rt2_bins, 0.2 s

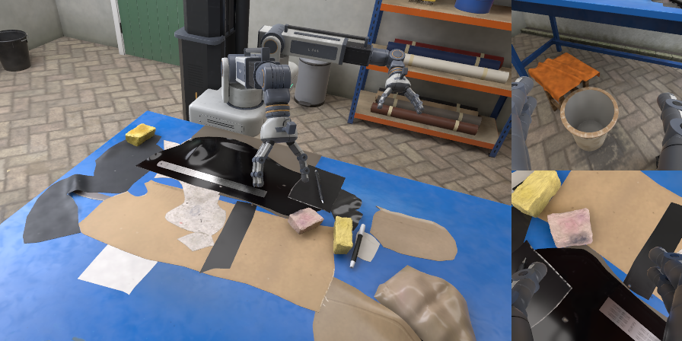R 367 -704 91, 32 -51 -80, -74 -66 13, 110, tips 0 -64 147, 12 63 147, -12 64 148. L 616 -8 7, 26 -88 -39, -96 -27 -1, 126, tips 0 75 145, 12 -74 147, -12 -74 147. Camera 546 -1435 690, -25 75 -61, 93 36 6

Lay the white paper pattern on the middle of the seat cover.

0 105 98 131 117 118 127 37 128 129 128 128 128 128 128 128 128 128 128 128 128 128 128 0 128 128 128 128 128 128 128 128 128
